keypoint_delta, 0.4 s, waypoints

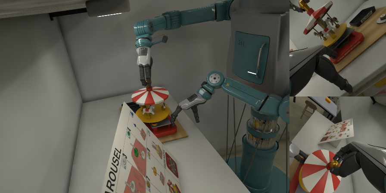R -25 299 753, 0 100 1, -22 1 -98, 24, tips 15 27 125, 24 65 126, 6 65 125. L 118 502 730, -15 99 -3, 97 15 21, 96, tips 15 12 123, 23 -106 124, 6 -106 125. Base. Camera 1338, -6 44 90, 99 13 0

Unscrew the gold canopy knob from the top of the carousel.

R501500500533499488468499511t500496500i500505500m500505500 L500502500503499500502502500t500500500i499500500m500504502 B500500500
